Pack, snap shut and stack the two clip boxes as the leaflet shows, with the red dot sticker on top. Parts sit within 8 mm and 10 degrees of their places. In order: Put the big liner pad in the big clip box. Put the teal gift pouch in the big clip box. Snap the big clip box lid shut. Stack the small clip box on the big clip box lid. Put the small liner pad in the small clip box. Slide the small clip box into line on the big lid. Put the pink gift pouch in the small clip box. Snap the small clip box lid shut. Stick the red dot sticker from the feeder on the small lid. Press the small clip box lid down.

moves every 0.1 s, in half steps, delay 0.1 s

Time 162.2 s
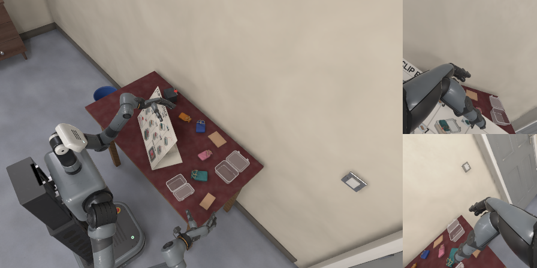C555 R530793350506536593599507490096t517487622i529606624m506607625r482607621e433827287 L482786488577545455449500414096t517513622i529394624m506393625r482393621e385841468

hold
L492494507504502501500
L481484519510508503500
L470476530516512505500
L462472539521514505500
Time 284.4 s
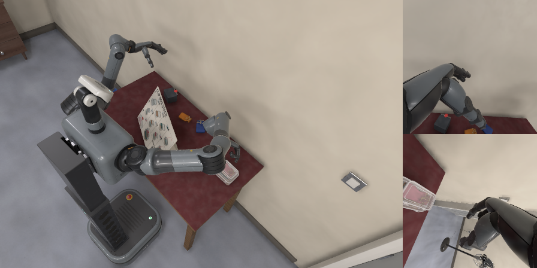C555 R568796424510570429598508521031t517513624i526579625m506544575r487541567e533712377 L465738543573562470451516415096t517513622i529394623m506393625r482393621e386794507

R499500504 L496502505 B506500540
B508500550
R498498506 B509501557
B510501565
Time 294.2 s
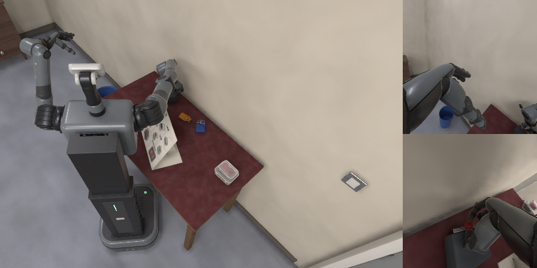C555 R489853591492600503595509471008t518528607i525561608m506544568r487541560e479763518 L351739558572562532528516406096t517513622i529394623m506393625r482393621e324794475

R501490498t500503499i500497500m500500499
Rt500502499
hold
Rm500500501r500500501
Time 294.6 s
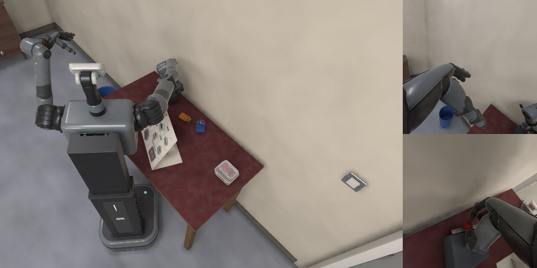C555 R489851590492600503595508471007t517528607i525561609m506544567r487541559e480761518 L351739558572562532528516405096t517513622i529394623m506393625r482393621e324794475

Ri500498499
R501496498i500497499
R502484491499502502500
R501472481499504502500
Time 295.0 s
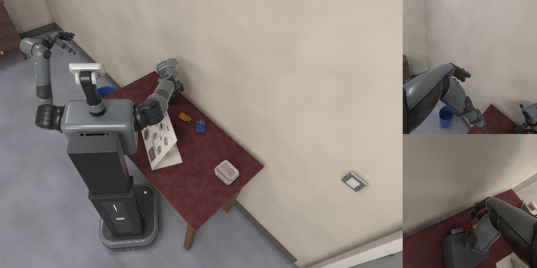C555 R490850590492600502595509470007t517529607i525561609m506544568r487541560e483760518 L351739558572562532528516405096t517513622i529394623m506393625r482393621e324794475

R504476461498510503500m500500499r500500499
R507486443495516506500i500497498
R511496428494520508500
R512504417494524511500
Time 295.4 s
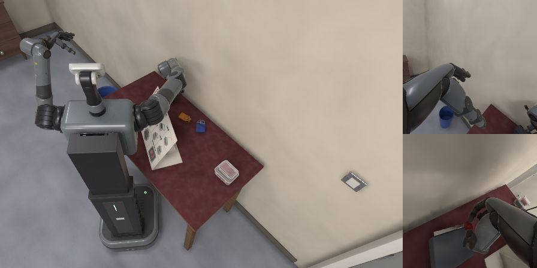C555 R491847578488599501591511460007t517529608i525561609m506544567r487541560e497752515 L351739558572562532528516405096t517513622i529394623m506393625r482393621e324794475

R513508408494528511500
R513508405492532511500
R512504402492534514500
R514502401492536514500
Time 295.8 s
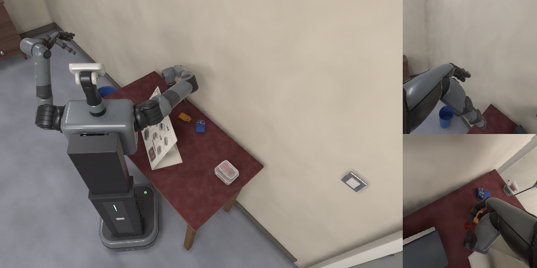C555 R493848558480598501578516440007t517529608i525561609m506544567r487541559e512749506 L351739558572562532528516405096t517513622i529394623m506393625r482393621e324794475

R515500402492538514500
R515498402491542516500
R517496403489544514500
R520494403489544514500
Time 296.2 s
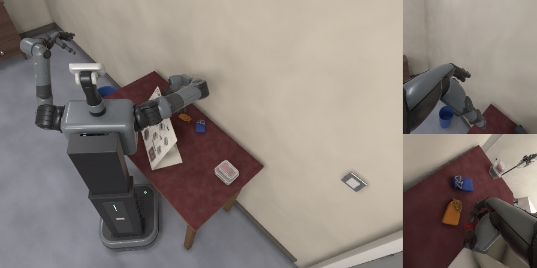C555 R496847537472596503555519419007t517529608i525561609m506544567r487541559e525745492 L351739558572562532528516405096t517513622i529394623m506393625r482393621e324794475

R522492407491544516500
R526492407491546513500
R530490413491548513500
R533488418491548513500
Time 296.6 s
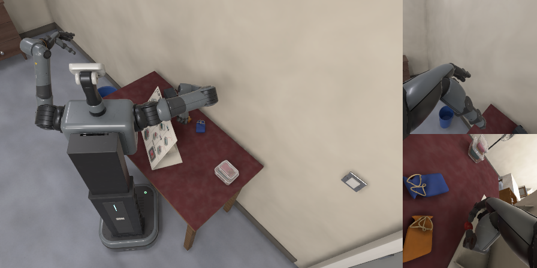C555 R501845517465593508522517404007t517529608i525561609m506544567r487541559e535738477 L351739558572562532528516405096t517513622i529394623m506393625r482393621e324794475

R539486420489548512500
R542486419488546509500
R545486422488546509500
R549486424490548507500
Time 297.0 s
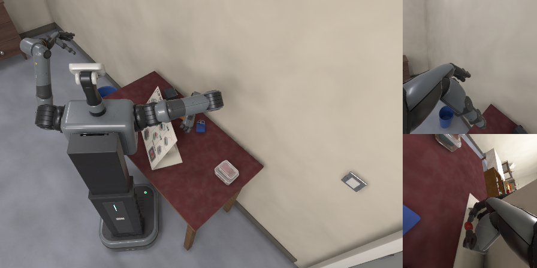C555 R510842500462592514486510401007t517529608i525561609m506544567r487541559e538729462 L351739558572562532528516405096t517513622i529394623m506393625r482393621e324794475

R553486425488548506500
R556484427489546504500
R559484427488546503500
R562484426489544502500
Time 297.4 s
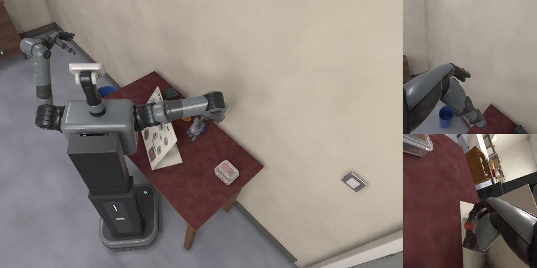C555 R522838484466592519452501412007t517529608i525561609m506544567r487541559e537720452 L351739558572562532528516405096t517513622i529394623m506393625r482393621e324794475

R565484429488542499500
R567484430487542498500
R565486431487542498500e494486478
R567488433488540496500e497492480
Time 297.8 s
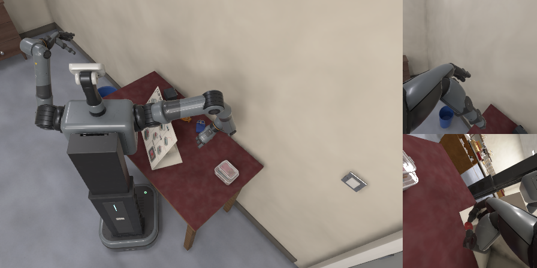C555 R535835470473594520429495430007t517529608i525561609m506544567r487541559e535716448 L351739558572562532528516405096t517513622i529394623m506393625r482393621e324794475

R566488434488540496500
R569490434486540495500
R569492437486538492500
R571496438484538491500
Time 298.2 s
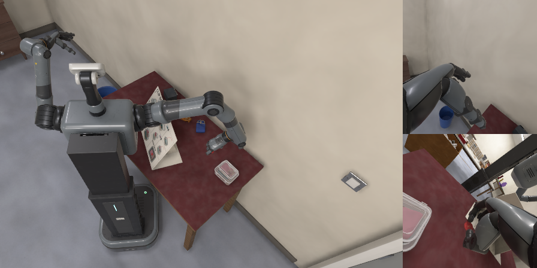C555 R553833454484597517409492458007t517529608i525561609m506544567r487541559e535715446 L351739558572562532528516405096t517513622i529394623m506393625r482393621e324794475

R570502442483538490500
R569508447481538489500
R562512453483534490500
R554514460484528491500
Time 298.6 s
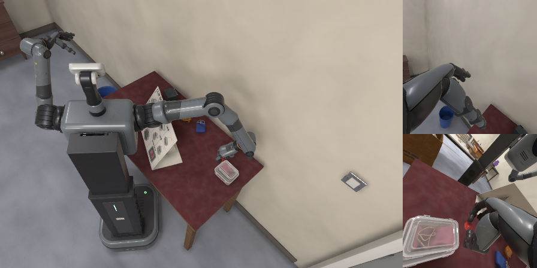C555 R568834442494600507401495486007t517529608i525561609m506544567r487541559e538721449 L351739558572562532528516405096t517513622i529394623m506393625r482393621e324794475

R543514472486522492500
R530514483490516493500
R516508492494508495500
R505502496
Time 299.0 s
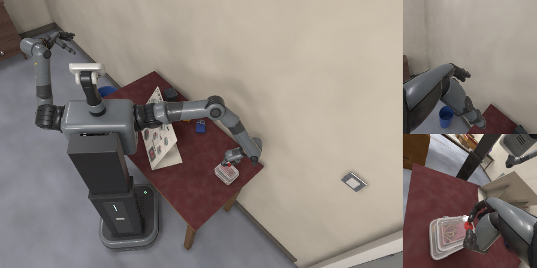C555 R575837438499600500400499499007t517529608i525561609m506544567r487541559e539728451 L351739558572562532528516405096t517513622i529394623m506393625r482393621e324794475

hold
R498500499501500498500
hold
hold
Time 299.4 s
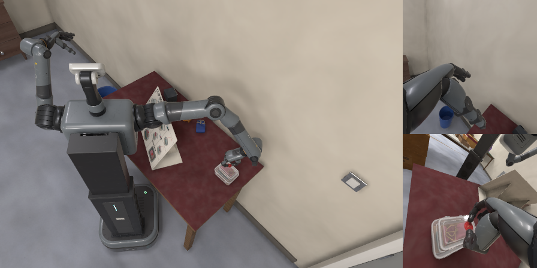C555 R575837437500600500400500499007t517529608i525561609m506544567r487541559e539727451 L351739558572562532528516406096t517513622i529394623m506393625r482393621e324794475

hold
hold
hold
R500500497
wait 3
R499514494499498502500
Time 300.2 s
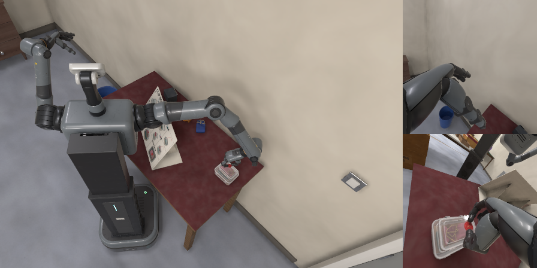C555 R575837437500600500400500499007t517529608i525561609m506544567r487541559e539727451 L351739558572562532528516406096t517513622i529394623m506393625r482393621e324794475

R498528489500496503500
R497532490502496501500
R500528497e505520494
R500516500e502510494
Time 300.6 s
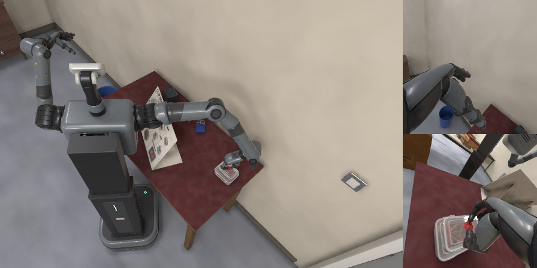C555 R575843436499600500400499496007t517529608i525561609m506544567r487541559e540733451 L351739558572562532528516405096t517513622i529394623m506393625r482393621e324794475

R500504497498500499500
hold
hold
hold
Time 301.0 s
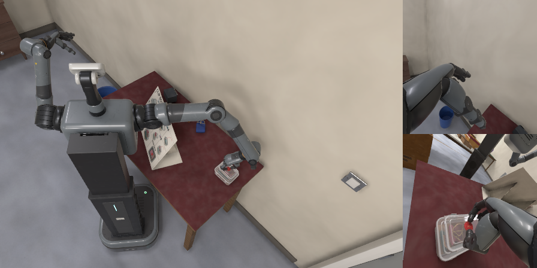C555 R575843435499600500400499496007t517529608i525561609m506544567r487541559e540733451 L351739558572562532528516406096t517513622i529394623m506393625r482393621e324794475

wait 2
R500502500
R500504500
hold
R500502500
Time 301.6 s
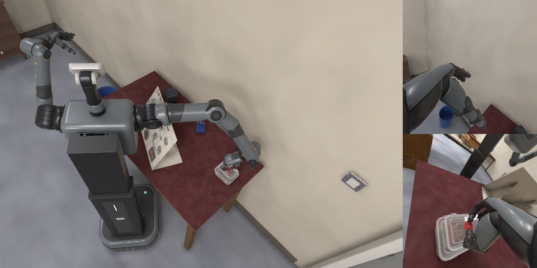C555 R575844435499600500400499496007t517529608i525561609m506544567r487541559e540734451 L351739558572562532528516405096t517513622i529394623m506393625r482393621e324794475

R500502500
R498504499
hold
hold
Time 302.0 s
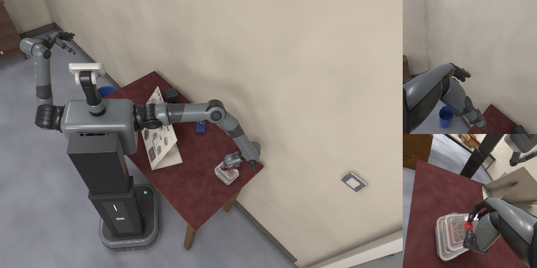C555 R575844435499600500400499496007t517529607i525561609m506544567r487541559e540734451 L351739558572562532528516406096t517513622i529394623m506393625r482393621e324794475

R500502500
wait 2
Ri500498499m500500501r500500501
R500500500t500498500i500502500m500500504r500499504
Rt500496500i500506500m500500506r500499506
Ri500507500m500500506r500499505
Ri500506500m500500504r500500503
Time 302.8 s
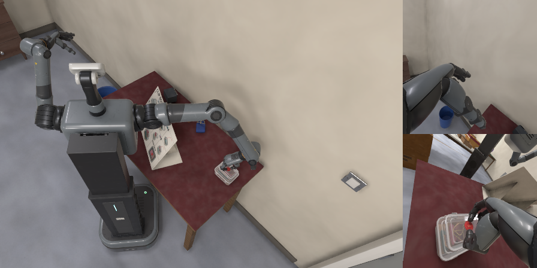C555 R575844435499600500400499496010t517527607i525564609m506544571r487540563e540734451 L351739558572562532528516405096t517513622i529394623m506393625r482393621e324794475

Rr500500502
Ri500502500
hold
hold
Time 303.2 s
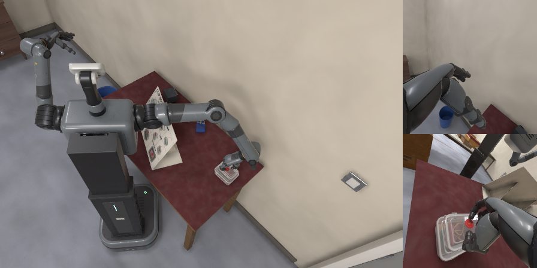C555 R575844435499600500400499496015t517525607i526570609m506544575r487540567e540734451 L351739558572562532528516405096t517513622i529394623m506393625r482393621e324794475

Ri500500501
R498498499502500494500t500505500i499496500
R497496500501500486500
R497496500500500483500i499495500
R496498499501500486500i499495500
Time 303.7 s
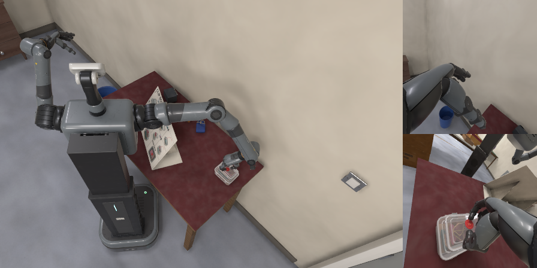C555 R575844435506600500400506496009t517529607i526566609m506544575r487540567e539728450 L351739558572562532528516406096t517513622i529394623m506393625r482393621e324794475

R496498499502500491500i499495500
R497500500t500501500
R498500499500500503500t500498500i500499500
R500502500499500512500t501500500i500498499m500500499r500500499
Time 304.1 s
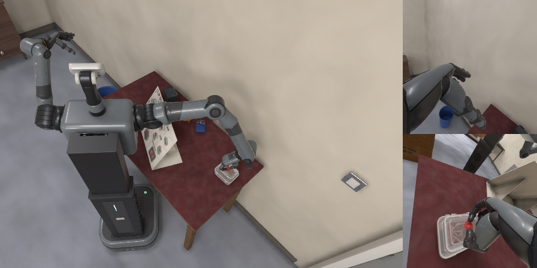C555 R574844435511599501401511496006t517530607i525561609m506544575r487540567e539726450 L351739558572562532528516406096t517513622i529394623m506393625r482393621e324794475

R501502498499500519500t501501499m500500497r500500497
R503502500500500520500t501502499i500497498
R503502500501500516500t500503499i500497499m500500497r500500497
R500500500500500507500m500500497r500500497
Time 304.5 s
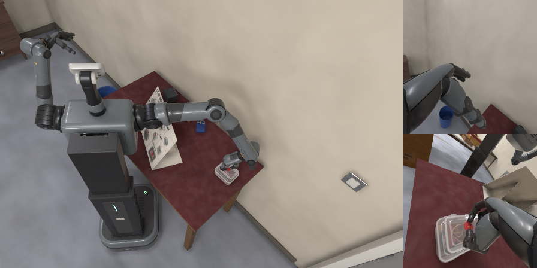C555 R574844435498600501400498496006t517529607i525561609m506544572r487540564e540734451 L351739558572562532528516405096t517513622i529394623m506393625r482393621e324794475

Ri500497499m500500497r500500497
Rm500500497
Rr500501498
R500502500
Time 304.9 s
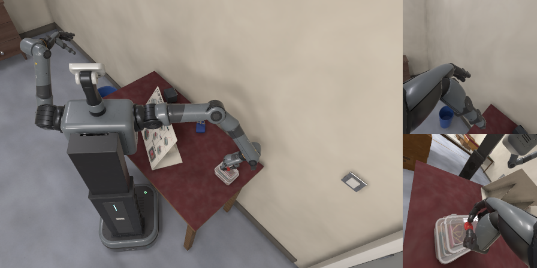C555 R574844435497600500400497496006t517529607i525560609m506544569r487540561e540735451 L351739558572562532528516406096t517513622i529394623m506393625r482393621e324794475

R500504500
R500504500
R500504500
R500506500
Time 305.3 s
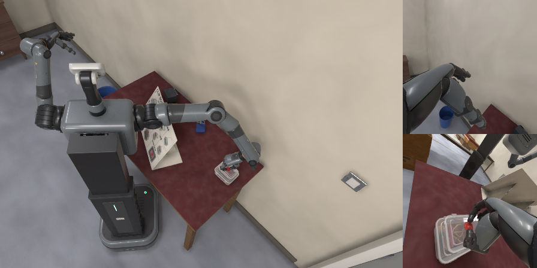C555 R574844435497600500400497496006t517530607i525561609m506544568r487541560e540735451 L351739558572562532528516406096t517513622i529394623m506393625r482393621e324794475

hold
R500504500
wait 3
R497504500t501500500i500500499m500500502r500500502
R496504499t500497501i500504500m500500506r500499505
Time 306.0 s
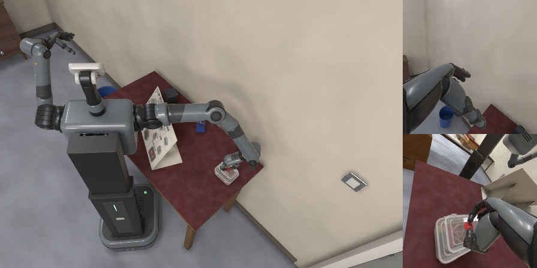C555 R574844435497600500400497496006t517530607i525561609m506544568r487541560e540735451 L351739558572562532528516406096t517513622i529394623m506393625r482393621e324794475

R493504500t500496501i501506500m500501506r500500506
R491504498t500496501i501506500m500500505r500499505
R492504497t500496501i500505500
R494504498
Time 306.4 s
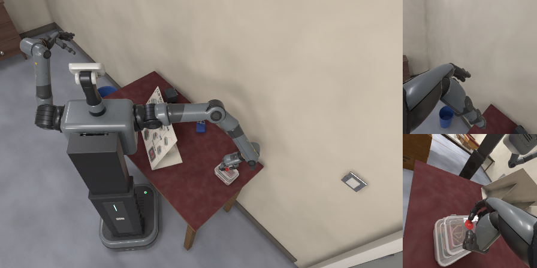C555 R572844435497600500400497496013t517526607i526568609m506544575r487540567e540734451 L351739558572562532528516406096t517513622i529394623m506393625r482393621e324794475

hold
Rt501499502
hold
Rt501500501
Rt501503499i500497499m500500497r500500498
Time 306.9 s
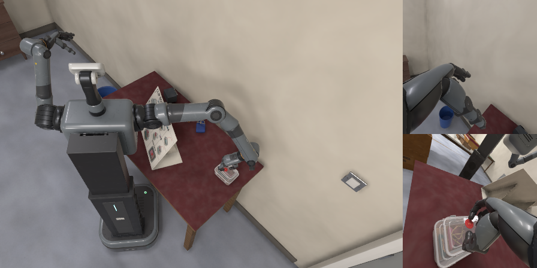C555 R572844435497600500400497496015t517525607i526569609m506543575r487540567e540733451 L350739558572562532528516406096t517513622i529394623m506393625r482393621e324794475

Rr500500497
Rm500500497r500500497
Ri500499500m500500497r500500497
Rt500499501i500501501m500500503r500500503
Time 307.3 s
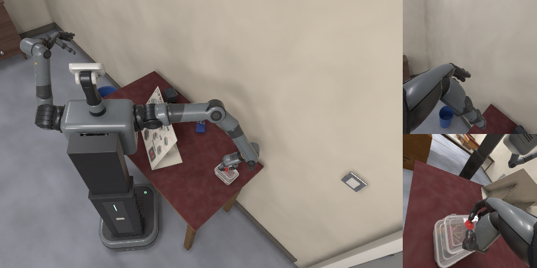C555 R572845435497600500400497496011t518527606i526566608m506544571r487540563e540734451 L351739558572562532528516405096t517513622i529394623m506393625r482393621e324794475

Rt500498502
Ri500502501
Rt499497502i500502501
Ri500501501
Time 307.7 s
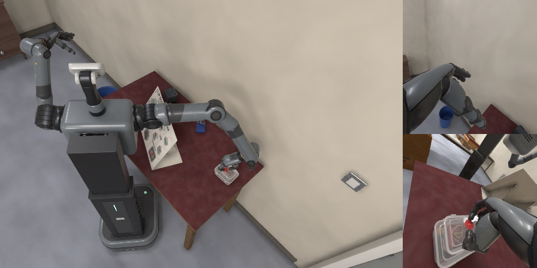C555 R572844435497600500400497496012t517526607i526567609m506543575r487540567e540733451 L351739558572562532528516406096t517513622i529394623m506393625r482393621e324794475

Rt500497502
R503504502
R506504505
R511506506
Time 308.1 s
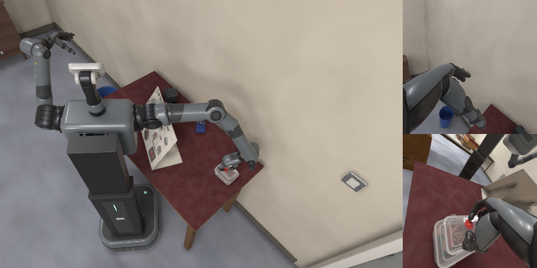C555 R572844435497600500400497496013t518526607i526567609m506544575r487540567e540734451 L350739558572562532528516406096t517513622i529394623m506393625r482393621e324794475

R511506506t499498502
R506506505
Rt499497502
hold
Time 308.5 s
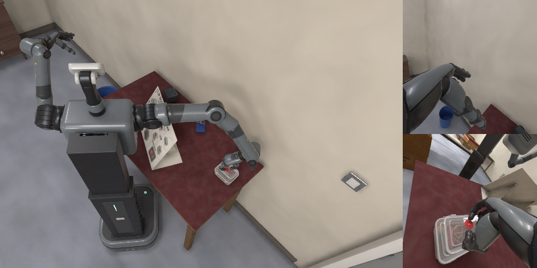C555 R574844435497600500400497496013t518526608i526568609m506544575r487540567e540735451 L350739558572562532528516405096t517513622i529394623m506393625r482393621e324794475

hold
R502490501
R502474501
R502466501t500499500i500499500
R499470502t500502499
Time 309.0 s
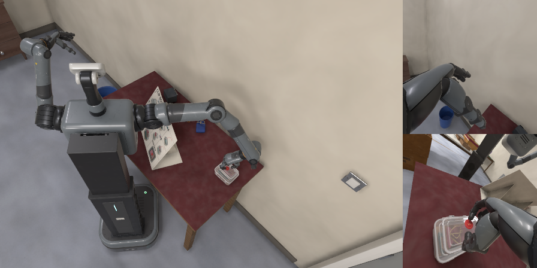C555 R574840436497600500400497496016t517523609i526568610m506544575r487540567e540731451 L351739558572562532528516405096t517513622i529394623m506393625r482393621e324794475

R497482500i500499499
R500494500t500502499
hold
hold
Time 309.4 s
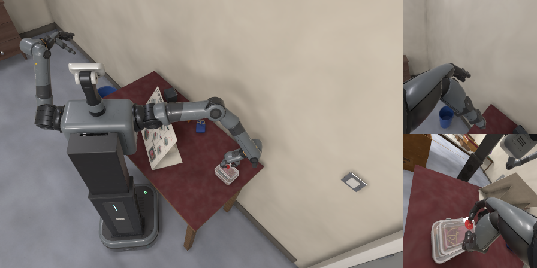C555 R574838436497600500400497496013t517525608i526566609m506544575r487540567e539729450 L351739558572562532528516406096t517513622i529394623m506393625r482393621e324794475

Ri500501500
hold
Rt500496500i500505501
R504500501t500490501i501512500
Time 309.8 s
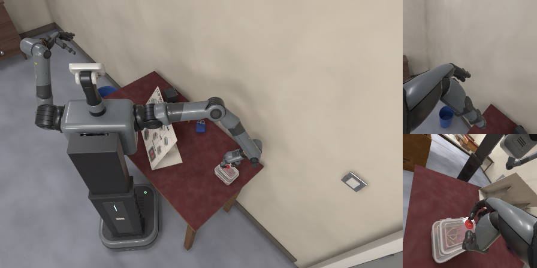C555 R574838436497600500400497496014t517525608i526568609m506544575r487540567e539729450 L351739558572562532528516406096t517513622i529394623m506393625r482393621e324794475

R509500502t501488505i502519506
R509500502t500484512i502525513
R509502502t500482514i502523513
R509502502t499481509i501513507
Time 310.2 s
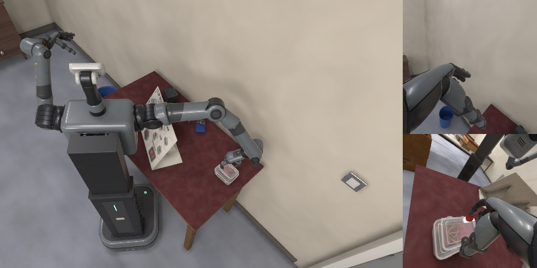C555 R576838436497600500400497496048t517506620i528598622m506544575r487540567e540731451 L351739558572562532528516405096t517513622i529394623m506393625r482393621e324794475

R509502502t500482502i500504503
R510502500500500497500t500488499i500504500
R510500500499500494500
R507498500500500493500i500503499
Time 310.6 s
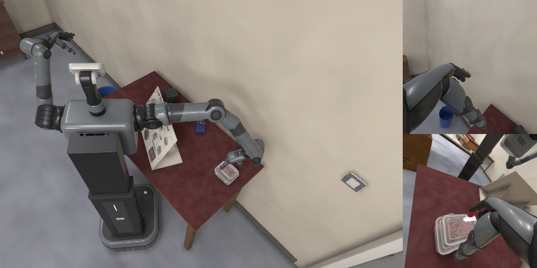C555 R578838436498600500400498496070t517488622i529606624m506544575r487540567e540732451 L351739558572562532528516405096t517513622i529394623m506393625r482393621e324794475

R507496500502500491500
R509496502501500488500
R509496502499500487500
R509494502499500487500i500499500
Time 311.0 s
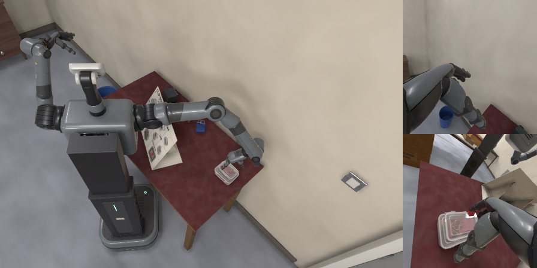C555 R580837436507600500400507496071t517487622i529607623m506544575r487540567e539728450 L351739558572562532528516406096t517513622i529394623m506393625r482393621e324794475

R508494503501500486500
R506494502501500486500
R503492500501500486500
R504492498501500486500i500504499
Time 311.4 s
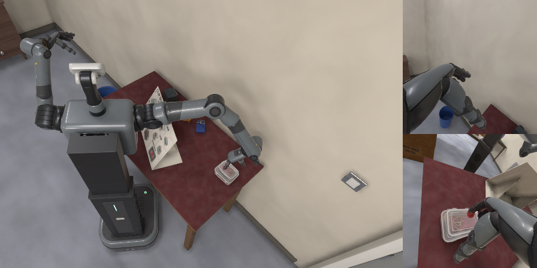C555 R582836437517599501402517496068t517487622i529602625m506544575r487540567e538722449 L351739558572562532528516406096t517513622i529394623m506393625r482393621e324794475

R504492501501500486500i500505498
R503492502501500486500i500505498
R502492501501500486500i500503499
R502492501502500487500
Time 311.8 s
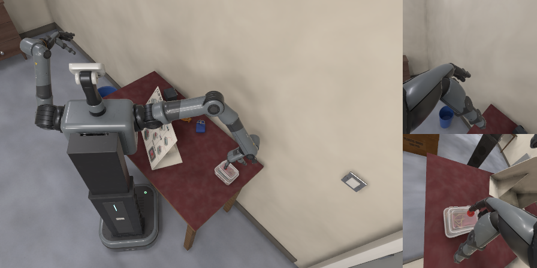C555 R583834437528596501404528496071t517487622i529607623m506544575r487540567e536716448 L351739558572562532528516406096t517513622i529394623m506393625r482393621e324794475

R502490501501500488500
R503490500500500490500
R504492501500500490500i500499500
R504492501502500491500
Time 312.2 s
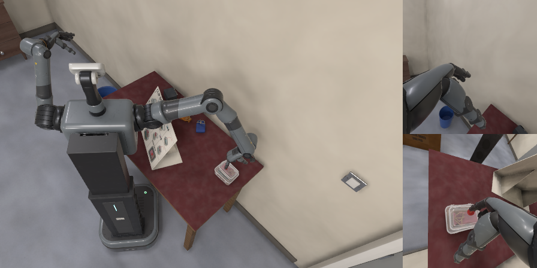C555 R584832437536593502407536496071t517487622i529607623m506544575r487540567e534712447 L351739558572562532528516406096t517513622i529394623m506393625r482393621e324794475

R504492501500500493500i500499500
R503492500i500499501
R503494500
R503496500
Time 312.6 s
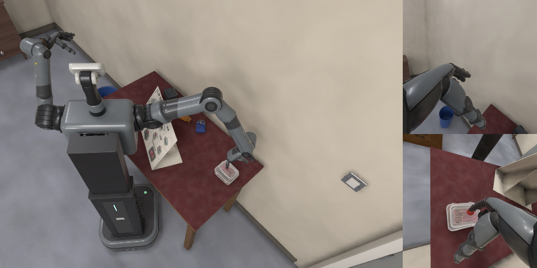C555 R585831437539592502408539496071t517487622i529606623m506544575r487540567e533710446 L351739558572562532528516406096t517513622i529394623m506393625r482393621e324794475

hold
hold
hold
R500500500
hold
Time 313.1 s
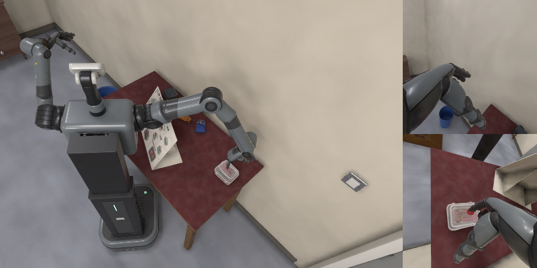C555 R585830437539592502408539496070t517487622i529605624m506544575r487540567e533710446 L351739558572562532528516406096t517513622i529394623m506393625r482393621e324794475

hold
hold
R503500500
hold
R504498498
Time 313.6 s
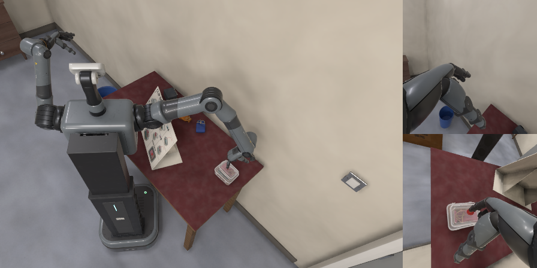C555 R585831437539592502408539496070t517487622i529605624m506544575r487540567e533710446 L351739558572562532528516406096t517513622i529394623m506393625r482393621e324794475

R504498498
hold
R500500500
hold
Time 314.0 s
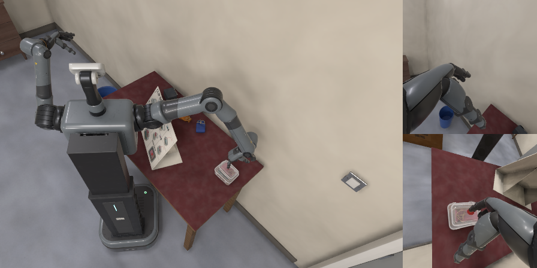C555 R586830437539592502408539497070t517487622i529605624m506544575r487540567e533710446 L351739558572562532528516406096t517513622i529394623m506393625r482393621e324794475

hold
R499496502501500496500
R497492500502500491500
R498490499501500488500
R497490498499500487500
